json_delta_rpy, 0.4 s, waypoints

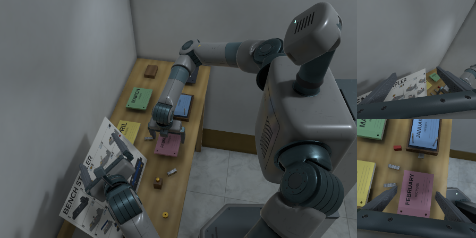R 439 -286 55, -5 -28 -96, -99 17 0, 122. L 634 32 386, 46 -84 -29, -72 -55 43, 128. Base. Camera 369 611 1203, 2 -66 -75, -100 -2 -1

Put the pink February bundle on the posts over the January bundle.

{"right": {"position": {"x": -0.3, "y": -0.1, "z": -15.3}, "rotation": {"roll": 0.0, "pitch": -0.1, "yaw": 0.0}}, "left": {"position": {"x": -0.1, "y": 0.1, "z": 0.0}, "rotation": {"roll": 0.0, "pitch": -0.1, "yaw": 0.0}}, "base": {"forward": 0.2, "left": 0.0, "turn_left": 0.0}}
